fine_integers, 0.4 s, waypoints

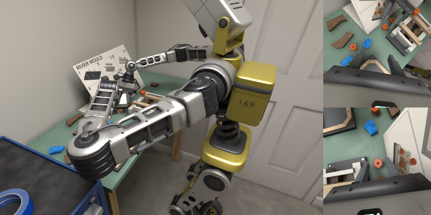R 519 -1 48, -5 54 -84, 100 9 0, 45. L 427 156 135, 38 -45 -81, -77 -64 0, 65. Base. Camera -71 671 614, 39 -74 -55, -88 -48 2
51944,-103,4846,-18030,-19695,-5265,4503,42690,15619,13491,24970,-11745,8142,6469,0,0,0

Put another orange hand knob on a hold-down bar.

51949,-49,3282,-18135,-19619,-5296,4203,42692,15628,13490,24971,-11744,8142,6469,0,-2,-3
